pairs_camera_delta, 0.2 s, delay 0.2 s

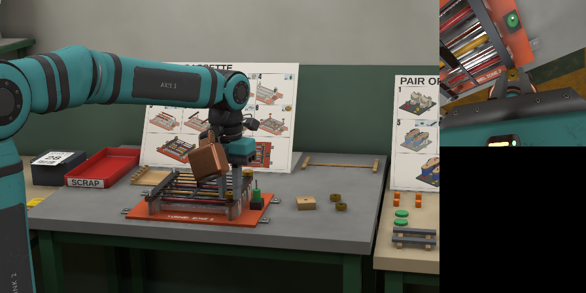R 22 98 1531, 5 96 28, 88 9 -47, 23. Camera 598, -4 -96 -28

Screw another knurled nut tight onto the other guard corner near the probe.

position x=+0 y=+0 z=+0 rotation rx=+0.1 ry=+2.8 rz=+0.9 grip=+11
